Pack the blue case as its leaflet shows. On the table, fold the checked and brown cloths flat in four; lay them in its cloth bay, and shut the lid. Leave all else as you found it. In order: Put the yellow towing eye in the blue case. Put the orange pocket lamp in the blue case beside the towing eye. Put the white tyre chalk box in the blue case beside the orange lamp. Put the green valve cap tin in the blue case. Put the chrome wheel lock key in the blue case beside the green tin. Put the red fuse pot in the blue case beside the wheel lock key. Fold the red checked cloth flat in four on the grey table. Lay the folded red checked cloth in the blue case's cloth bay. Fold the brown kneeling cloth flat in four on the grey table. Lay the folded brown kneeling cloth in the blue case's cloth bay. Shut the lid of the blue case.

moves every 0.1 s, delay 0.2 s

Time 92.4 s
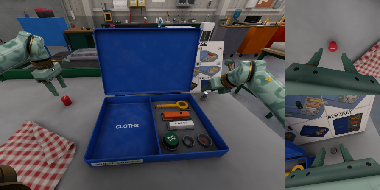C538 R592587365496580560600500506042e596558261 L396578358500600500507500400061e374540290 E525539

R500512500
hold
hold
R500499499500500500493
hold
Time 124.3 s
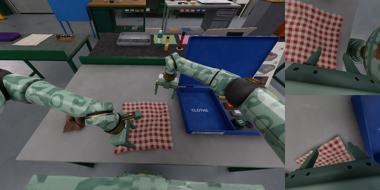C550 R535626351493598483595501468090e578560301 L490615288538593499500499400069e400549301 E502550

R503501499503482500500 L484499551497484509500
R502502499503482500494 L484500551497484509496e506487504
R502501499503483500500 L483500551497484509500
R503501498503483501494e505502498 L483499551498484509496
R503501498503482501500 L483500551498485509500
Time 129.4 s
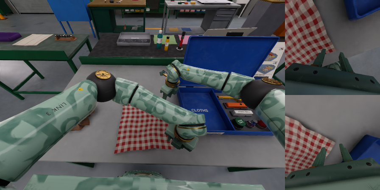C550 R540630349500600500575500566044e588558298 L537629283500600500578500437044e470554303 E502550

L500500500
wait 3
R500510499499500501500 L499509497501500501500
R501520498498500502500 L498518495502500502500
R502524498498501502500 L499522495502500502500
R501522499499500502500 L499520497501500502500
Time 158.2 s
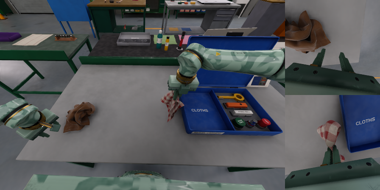C550 R547601330500600499600500494003e608535290 L391624298479597512453500412046e361542239 E502550

R548516505501499499500
R546520501501499498500
R544522499500499497500
R541523499500499497500
R539523500500500496500
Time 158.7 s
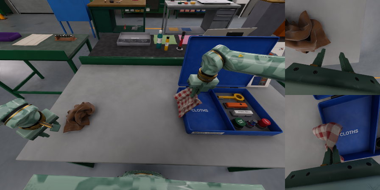C550 R572609334501600500600499496003e618538280 L391624298479597512453500412046e361542239 E502550

R536523499500500495500
R534522499500500495500
R531523499500500495500
R528524500501500495500
R521523500501500496500
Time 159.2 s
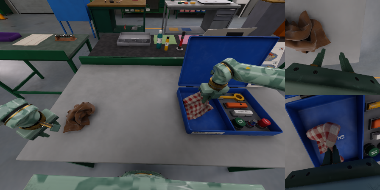C550 R590620334507600499600493497003e621542276 L391624298479597512453500412046e361542239 E502550

R516522500500500497500
R511522499500500497500
R508520499
R504512500
R501504500
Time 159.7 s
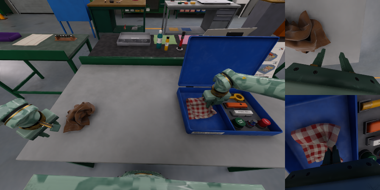C550 R601633333515599499599485497003e621548276 L391624298479597512453500412046e361542239 E502550

hold
hold
hold
R501499499500500500526
hold
R500500500
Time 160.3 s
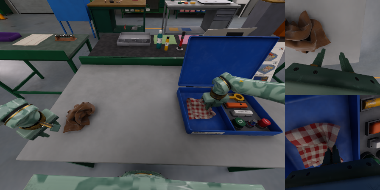C550 R602635333515599499599485497008e621548276 L391624298479597512453500412046e361542239 E502550

hold
R501500500500500500497
R508503499
R515506499500500500494
R520504499
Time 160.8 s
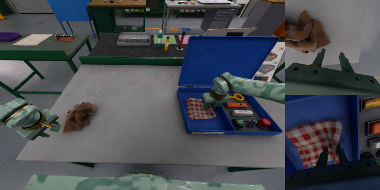C550 R602635333515599499599485497026e621548276 L391624298479597512453500412046e361542239 E502550

R521498499
R513483499
R505468500
R499457500e506477495
R498456500500500499500
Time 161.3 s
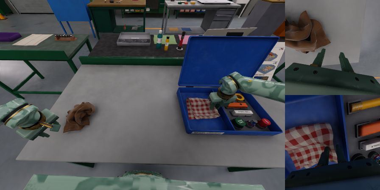C550 R611632333515599499599485497022e623548272 L391623298479597512453500412046e361542239 E502550

R499463500
R499473499
R500485499
hold
R500499500
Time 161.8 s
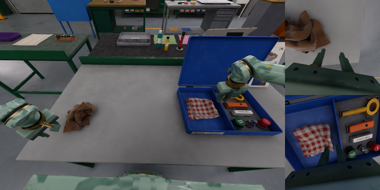C550 R610614333515599500599485497022e626538269 L391623298479597512453500412046e361542239 E502550

hold
hold
L499509500501501500500
L498519501502502499497
L497529504502503499500
L499533508503504498500
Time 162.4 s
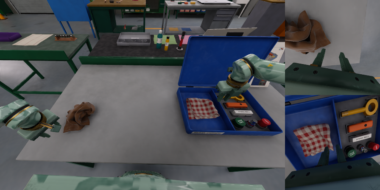C550 R610614333515599499599485497022e626538269 L391627298479597513452502412043e361542240 E502550

L504526512
L508515514
L507511511501501500500e504505517
L503511505501501500490
L501508501
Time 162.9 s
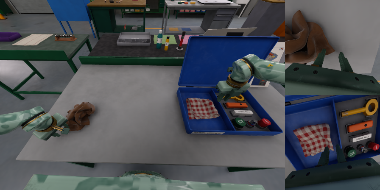C550 R610614333515599499599485497022e626537269 L393639304481597517448505414043e362544251 E502550

L501502503500500500490
L502502505500501500500
L503502507500501500490
L503502506500501500500
L502503505500501500494
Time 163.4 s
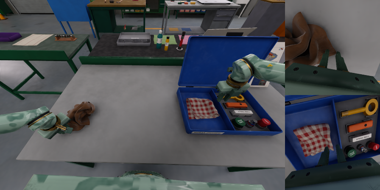C550 R610614333515599499599485497022e626538269 L394641306481597517447505415012e363545254 E502550

L503503505500501500494
L503503505499501500495
L502503505
hold
hold
